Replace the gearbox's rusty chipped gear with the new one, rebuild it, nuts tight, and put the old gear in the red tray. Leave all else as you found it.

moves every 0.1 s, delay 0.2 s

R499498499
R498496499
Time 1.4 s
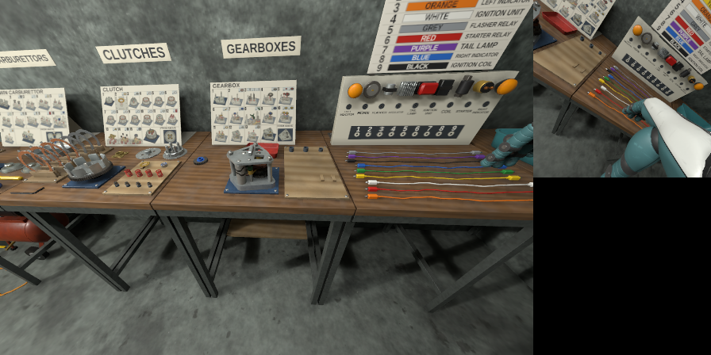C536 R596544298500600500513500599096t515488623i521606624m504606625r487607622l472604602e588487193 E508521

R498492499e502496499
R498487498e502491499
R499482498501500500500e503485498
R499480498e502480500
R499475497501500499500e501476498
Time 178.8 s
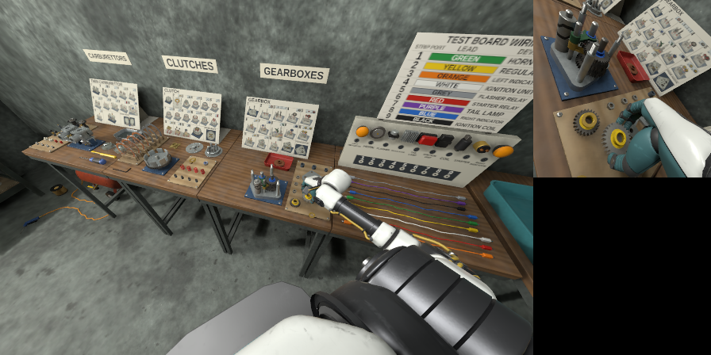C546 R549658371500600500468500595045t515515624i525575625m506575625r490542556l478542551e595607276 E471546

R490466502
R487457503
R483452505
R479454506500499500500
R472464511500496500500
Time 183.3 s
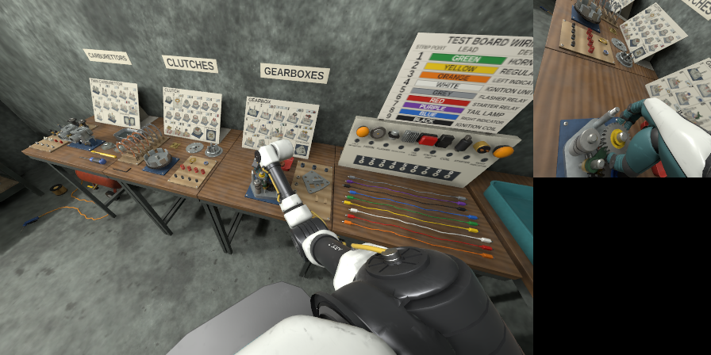C546 R496647393500600500440500580046t515515624i524576626m506575625r490543556l478542551e532619301 E471546

hold
Rt500518497i499491499m500491498
R500497498t500503500i500498500m500498500
Rt500498500i500502500m500502500
R499495499t500496500i500504500m500504500
R499487499t500496500i500506500m500506500r500499501l500499501
R499478499m500506500r500500503l500499504
R500473498t500499500i500502500m500503500r500499504l500499503
R501472497500501500500t500501500l501499506
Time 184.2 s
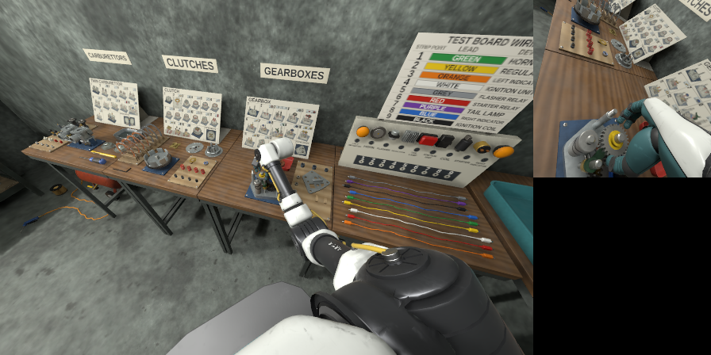C546 R496641393500600500440500580057t515510625i524582626m506582626r490542558l478541553e532618302 E471546

R505474495500505500500t500502500r501497504l501499504
R511478492500509500500r500498504l501499504
R517486488500514500500
R520494485500517500500r500500502
R522499483500518500500r500500502l500500501
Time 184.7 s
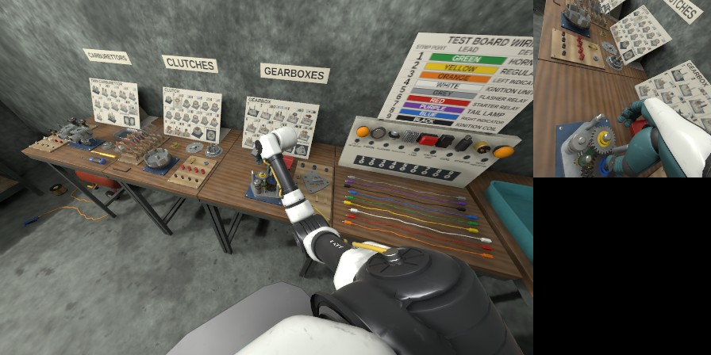C546 R502631389500600500454500589056t515511625i524582626m506582626r490540564l479539559e534618301 E471546

R523499483500519500500
R523498483499520500500
R523498484499519500500
R522499484500519499500
R522499483500519499500
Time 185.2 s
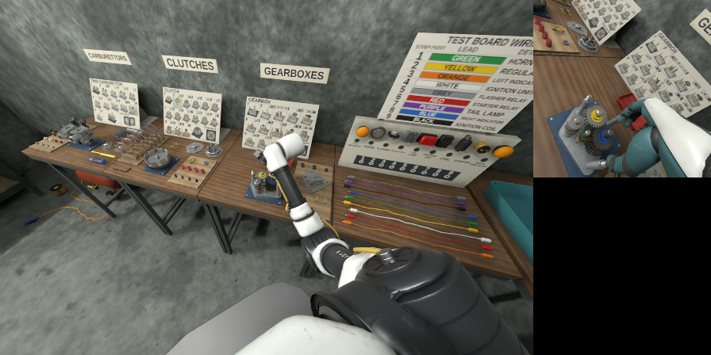C546 R512631382499600500483500598056t515511625i524582626m506582626r490540565l478539560e541623294 E471546

R522499483500519500500
R523498483500519500500
R523498484500519499500
R523499484499519499500
R522501484499519500500
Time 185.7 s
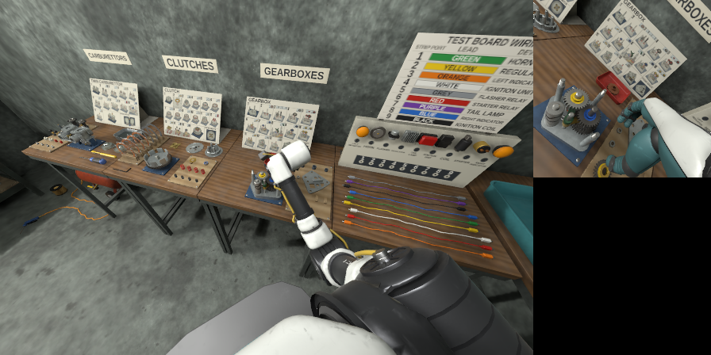C546 R526631373500600501521500598056t515511625i524582626m506582626r490540565l478539560e546627288 E471546

R521507484500518500500
R516524488500514499500
R510541492500509499500
R504548496
R500545498500501500500
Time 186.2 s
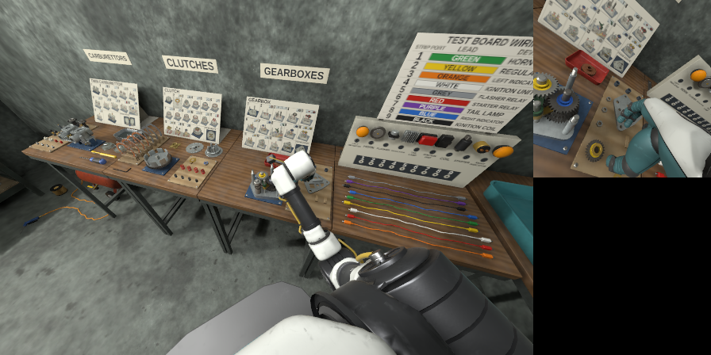C546 R534641368500600500544500590056t515511625i524582626m506582626r490540565l478539560e551629280 E471546

R499535499
R499525499
R499512499500500500500
hold
hold
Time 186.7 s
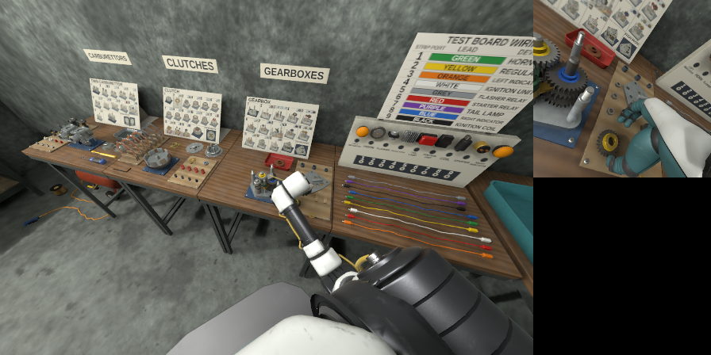C546 R534658368500600500545500590056t515511625i524582626m506582626r490540565l478539560e551632273 E471546

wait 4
R499497500
hold
hold
R500499499
hold
R499504499
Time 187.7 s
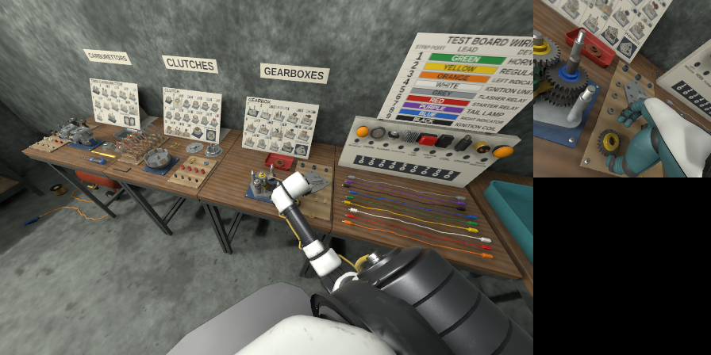C546 R534658368500600500545500590056t515511625i524582626m506582626r490540565l478539560e551631273 E471546

R499512498
R500519498
R500519499
R499514499
hold
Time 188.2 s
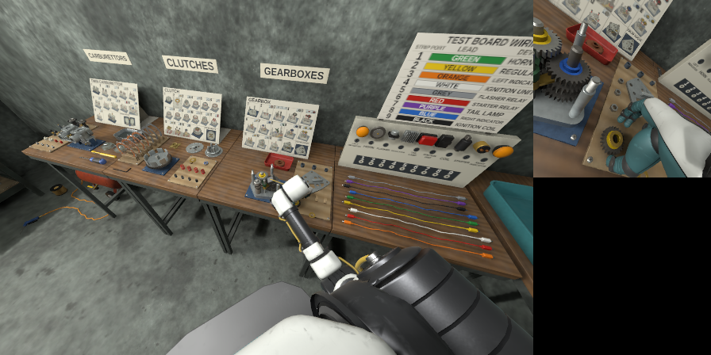C546 R535664367500600500545500589056t515511625i524582626m506582626r490540565l478539560e551632271 E471546

R499501499
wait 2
Rt500505500i500495500m500495500
hold
Ri500495500
Rt500505500i500494500m500495500
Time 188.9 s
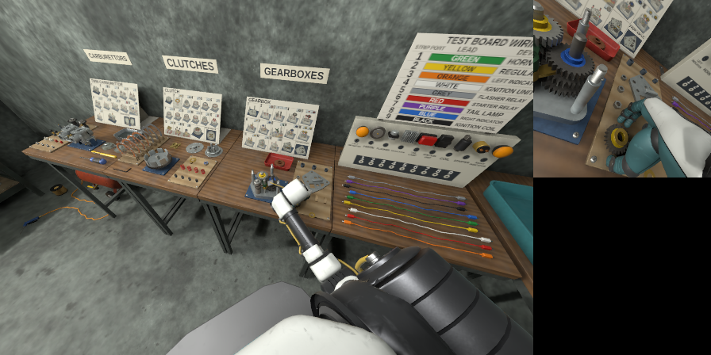C546 R535666368500600500545500590051t515513625i524579626m506579625r490540565l478539560e551632271 E471546

Rm500495500
Rt500499500i500494500m500495500
Rt500499500i500494500m500495500
Ri499493500m501500500
Ri499493500m500501500
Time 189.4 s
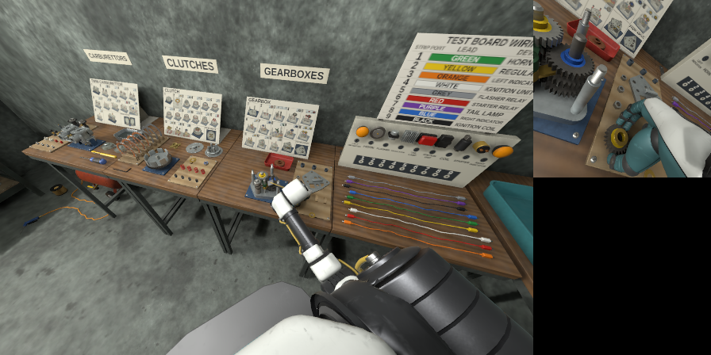C546 R535666368500600501545500590044t515514625i524573626m506572625r490540565l478539560e551632271 E471546

Ri499492500
Rt500503500i500496499m500499500
Rt501513498i499492497m500493498r500501499l501500499
Rt502524495i499488496m500488496r500500497l501500497
Rt502530492i498484495m499487495
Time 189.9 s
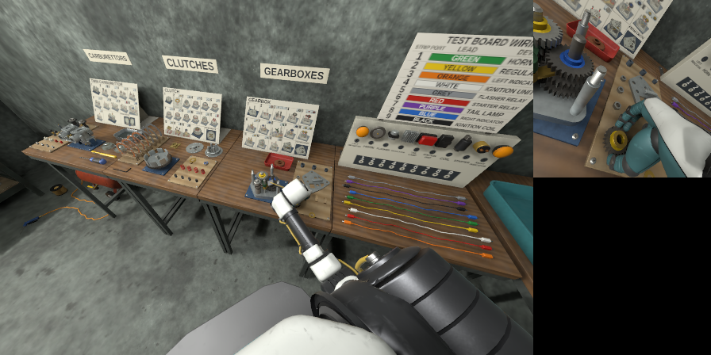C546 R535666368500600501545499589042t515514625i524570626m506573625r490540565l478539560e551632271 E471546

R499496499t502529493r500500497
R499486499t502529493i498483495m500488496r500500497l501500497
R499476500
R499470500t503529493r500500497
R499463499i497484496r500501497l500500498
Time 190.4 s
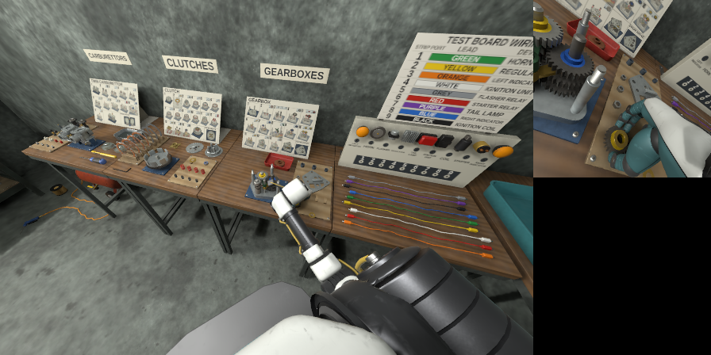C546 R535662367500600500545500589037t514517624i525568625m506569624r490540561l479539555e551632271 E471546

R499455499
R497449501t504530493r500501498l500501498
R493446505
R483454513
R469470524i497483495r499501499l500501499
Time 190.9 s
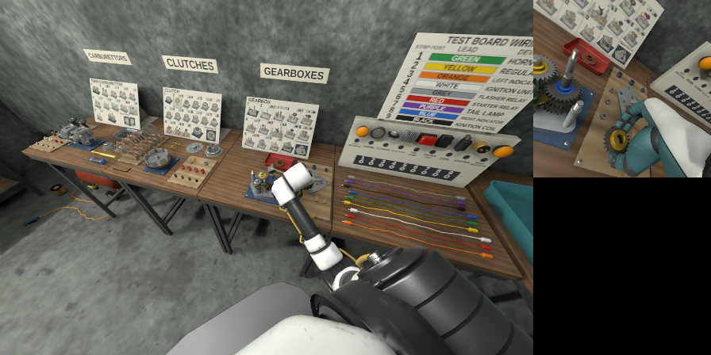C546 R534642368500600500545500589037t514517624i524569626m507569624r490541558l479540553e550629281 E471546

R459486531
R455494534
R459500532r500502499l500501499
R465504527
R476510519
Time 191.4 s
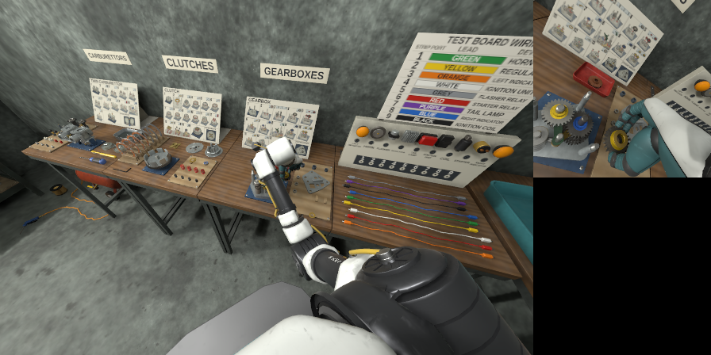C546 R517631382500600499545501590037t514517624i524569626m507569624r490541556l478541552e525622294 E471546

R488515509
R497515502
hold
R500500498
hold
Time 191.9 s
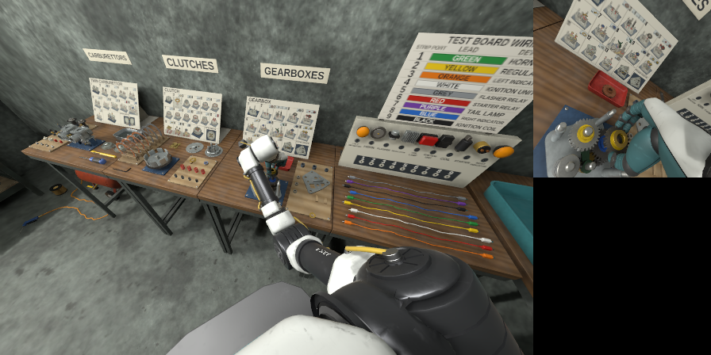C546 R508638389500600500545500590037t515517624i524569626m507569624r490543556l478542551e520620296 E471546

hold
hold
Rt505529492
R501500500
R501501501
R501502500
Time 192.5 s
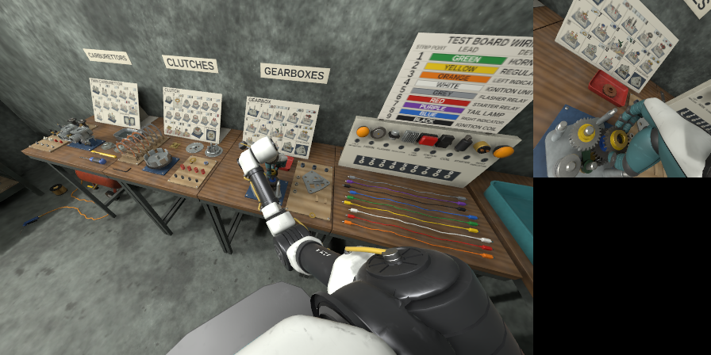C546 R509638389500600500545500590037t516517624i524569626m507569624r490543556l478542551e520620296 E471546

R501502500
R501503499t501529492
R500503499
R499503499
R499502499
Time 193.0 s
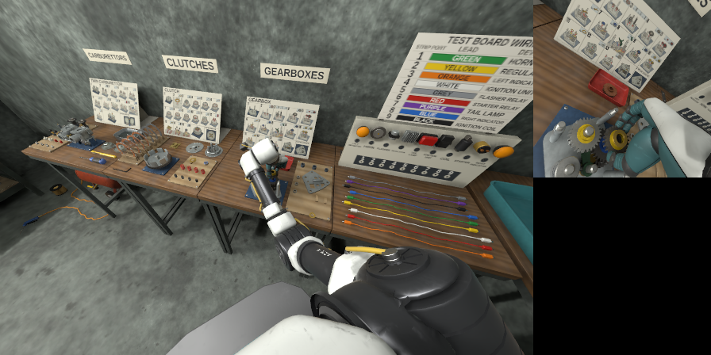C546 R509641390500600500545500589037t516517624i524569626m507569624r490543556l478542551e521620295 E471546

R500503498
R500503498
R500503498
R500503499
R500503499
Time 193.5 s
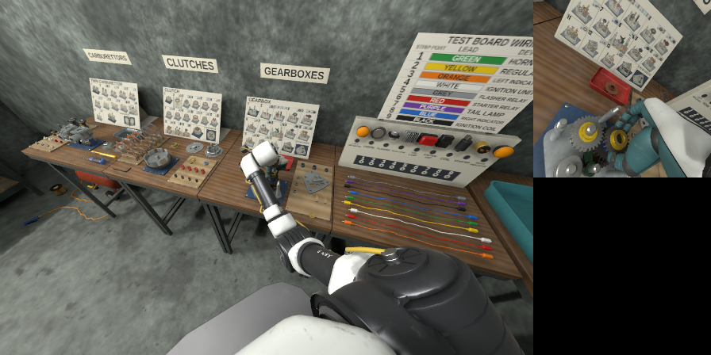C546 R509643390500600500545500590037t516517624i524569626m507569624r490543556l478542551e521621295 E471546

R500503499
R500503498
R499503498
R499503499
R500502499
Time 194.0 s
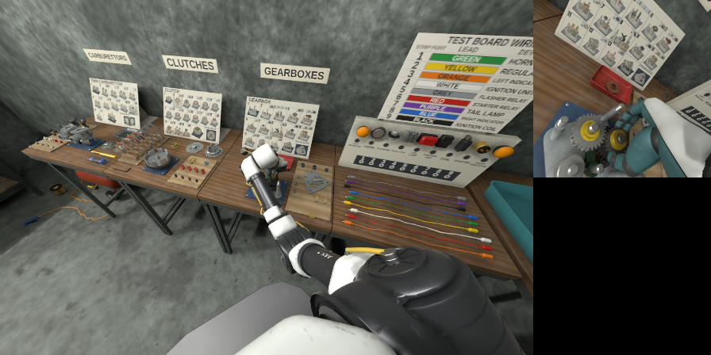C546 R509646390500600500545500590037t516517624i524569626m507569624r490543556l478542551e522621294 E471546

R500501499
hold
R500498499
hold
hold
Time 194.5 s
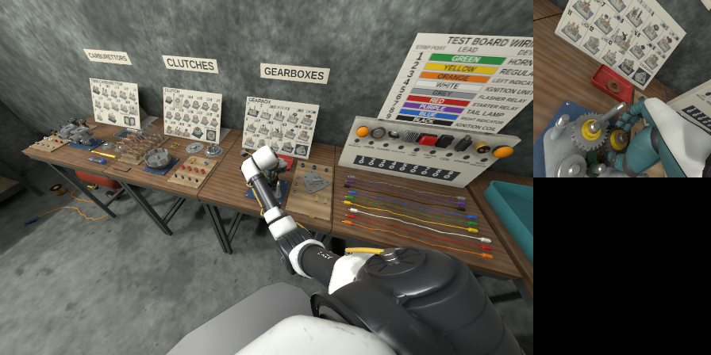C546 R509647390500600500545500589037t515517624i524569626m507569624r490543556l478542551e522622294 E471546

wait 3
Rt501528493i498484495
Rt500514498i499492498m500495498
R499498498t500499500i500501500m500501500
R499497498t500498500i500503500m500502500
R499495498t501496500i500504500m500504500
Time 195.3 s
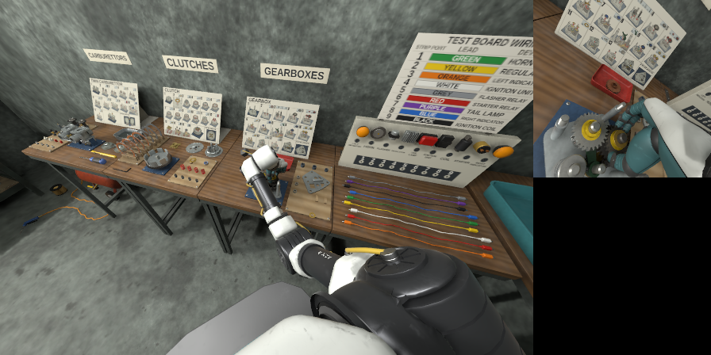C546 R509647390500600500545500589038t515516624i524569626m507569624r490543556l478542551e522621294 E471546

R500488499t500492499i499514499m500511500r500498502l500499502
R500479499t500493500i499512500m500511501r500499504l501498503
R500470499t500499500i499508499r500498507l501498506
R499466498i500501500m500503500r500499506l500499503
R499469499t500504500r500500504l500500502
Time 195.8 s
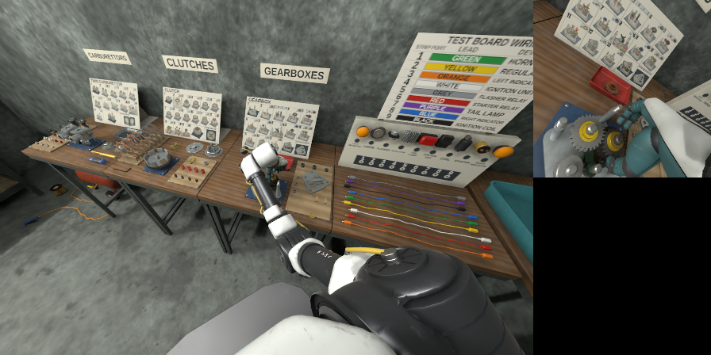C546 R509641390500600500545500590059t515508624i524582626m507581625r490542558l478540553e521620296 E471546

R499478499r500500502l500500502
R500487499r500500502
hold
Rr500500502l500500502
hold
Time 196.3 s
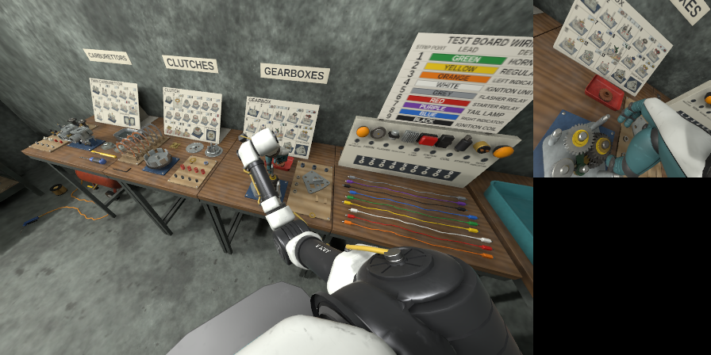C546 R509631390500600500545500590056t515512624i524582625m507582625r490541565l478540558e520618299 E471546

Rl501500501
Rr500499500
hold
R499498498l500499500
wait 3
Rt500499500i500501500m500499500
Rt500494501i498507501m499489497
Rt500486501i495515501m498474482
Rt500480499i494519499m499466464
Rt500482498i494516497m501474460
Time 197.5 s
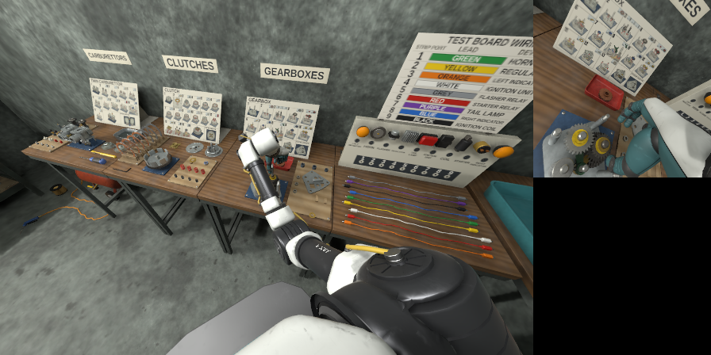C546 R509631389500600500545500590058t515508625i523586626m506576623r490540566l479539559e520618299 E471546

Ri496509497m501487471
hold
Rm500498493
Rm500500495
hold
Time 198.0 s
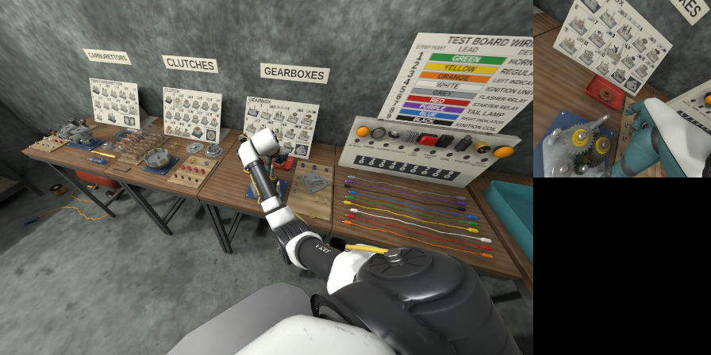C546 R509631389500600500545500590072t515488623i516606623m506543578r490540566l479539559e520618299 E471546

hold
hold
R502498496500496500500t500505501i500490502
R504499494500492500500t500512501i500481497
R506500491501487500500t500513501
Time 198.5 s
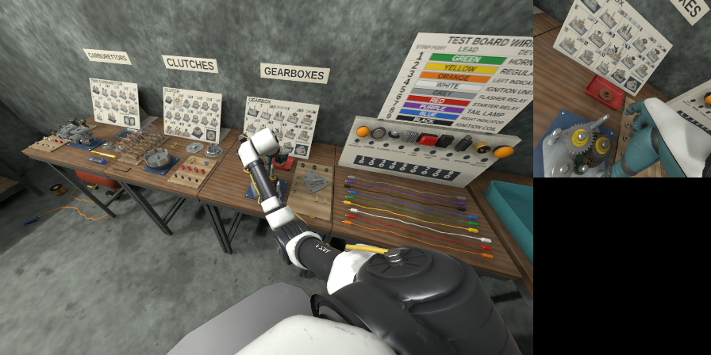C546 R509631389500600500543500590070t515489623i515604624m506544574r490540566l479539559e520618298 E471546

R507500490501484500500t500512498i500486487
R509500489500482500500t500511493i501488486
R509500489500482500500t500513485i501489489
R509500489500481500500t500511485i500497495
R509500488500481500500t501511488i500498498
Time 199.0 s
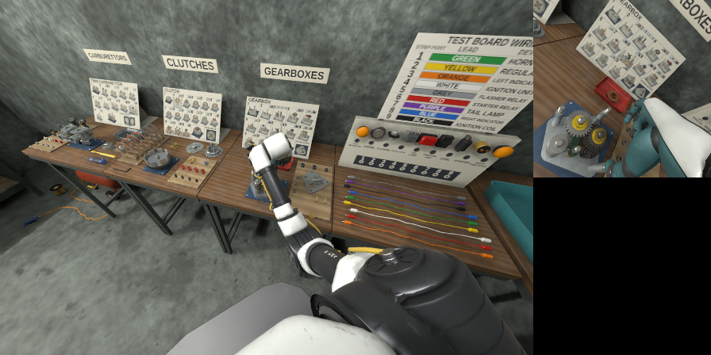C546 R513632385500600500516500599035t516510618i516577609m506544574r490540566l479539559e531623294 E471546

R509500488500481500500t499500500i500496498
R509501488500481500500t500504503i502491498m500500498r500501498l500501499
R509500489500481500500t500502499i500498500m501500500r500501500l501500500
R509500489500481500500t501511495i500495499m500500498r500501498l501500499
R509500489500481500500t502515492i501492497m500500497r500500497l501500497
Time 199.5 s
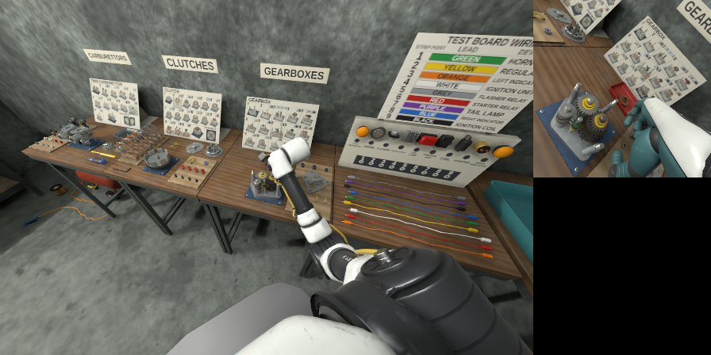C546 R519633379501600501478500598022t516520609i517570607m506544573r490541565l479539559e549624291 E471546

R509501488500481500500t501499499i500503501m500500501r500500501l500500501
R508501488499481501500t500494501i499506502
R508501489499481501500m500500502r500500502l500500502
R509501489500481500500m500500501r500500501
R510503488500481500500
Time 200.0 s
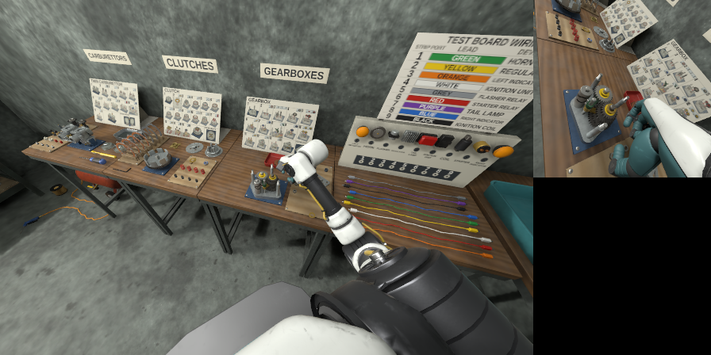C546 R523634374501600500449500586022t517521606i517572608m506543574r490540566l479539560e572618290 E471546

R512507487500481500500
R514512486500481501500
R517518484500481501500
R519523483500482500500
R519525483500482500500
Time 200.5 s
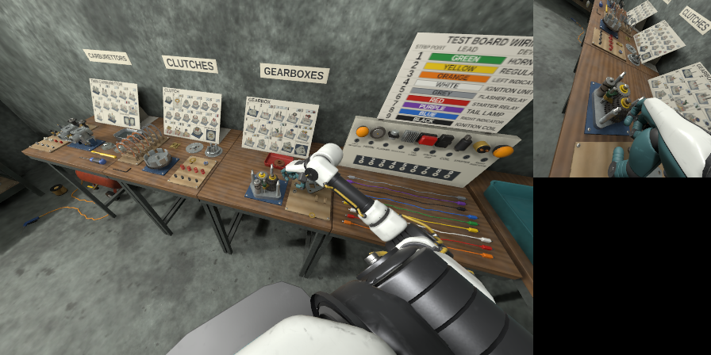C546 R530640367500600501423500564023t516520607i517573608m506543574r490540566l479539559e594602287 E471546

R520526483499481500500
R522528482499481500500
R523529482500482500500
R525529481500487500500
R526527481500492500500
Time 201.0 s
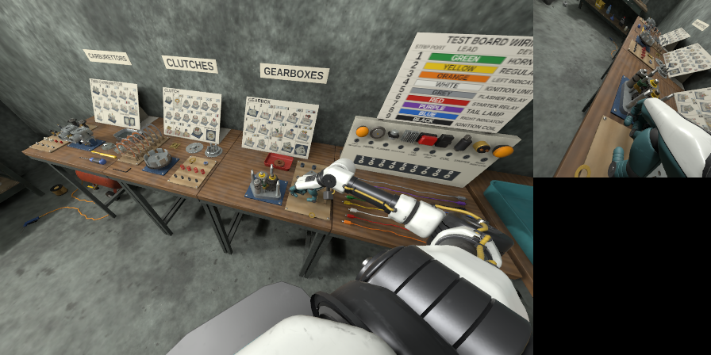C546 R541654358501600501406500535023t516520607i517573608m506543574r490540566l479539559e605587285 E471546

R522521484
R516514489
R508506494
hold
hold
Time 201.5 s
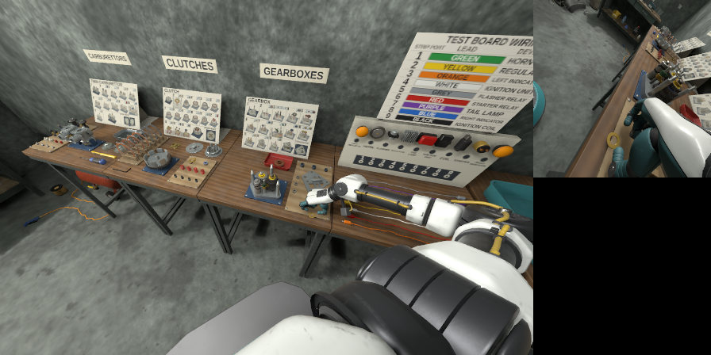C546 R551664351500600501404500528023t516520607i517573608m506543574r490540566l479539559e609579284 E471546

hold
hold
hold
R498499500
hold
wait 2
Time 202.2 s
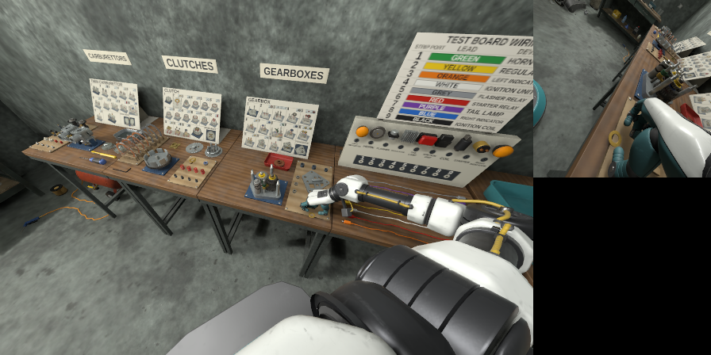C546 R551665351500600500404500528023t516520607i517573608m506543574r490540566l479539559e609580284 E471546

R499504500
R499510500
R499512500
R498510500
R498506500
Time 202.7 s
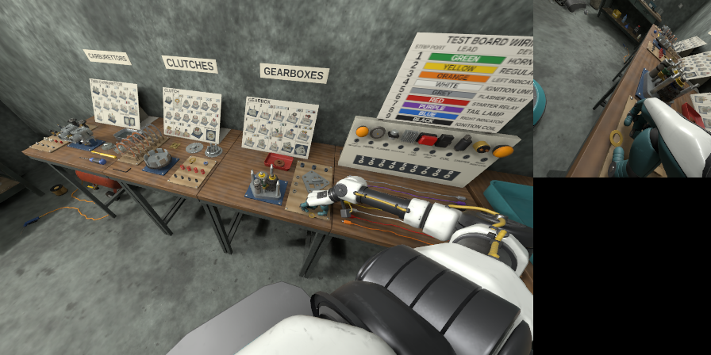C546 R551668352500600500404500529023t516520607i517573608m506543574r490540566l479539559e607587282 E471546

hold
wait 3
R499499499
R499500499
R499500500
R499500500
